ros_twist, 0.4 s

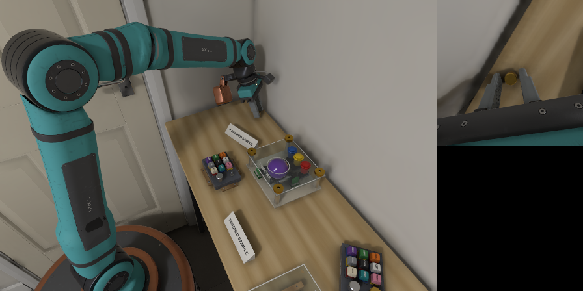R 744 104 20, 17 -26 -95, -84 -54 0, 30. Camera 212 -483 632, 36 61 -70, 82 -57 -7

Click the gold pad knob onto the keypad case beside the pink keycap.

twist: {linear: {x: -0.001, y: 0.001, z: -0.001}, angular: {x: 0.00, y: 0.00, z: 0.00}}
gripper: {position: 0.000}
